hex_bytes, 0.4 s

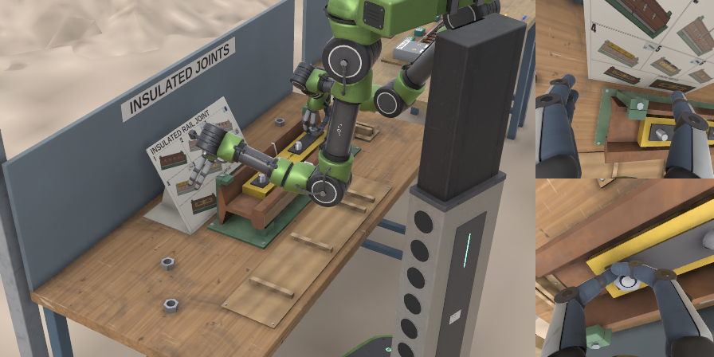R 176 1282 2329, 0 100 0, -78 0 -62, 10, tips 0 -17 141, 12 -8 134, -12 28 147. L -185 1205 1951, -29 88 37, 43 -23 87, 126, tips 0 75 145, 12 -74 146, -12 -73 147. Base. Camera 1415, 0 54 84, 100 0 0

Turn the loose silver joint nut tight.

8797D68048078147E5EE78006578F7800800800800A1C8E6805802808800800800000800800800800800800800800800804800803
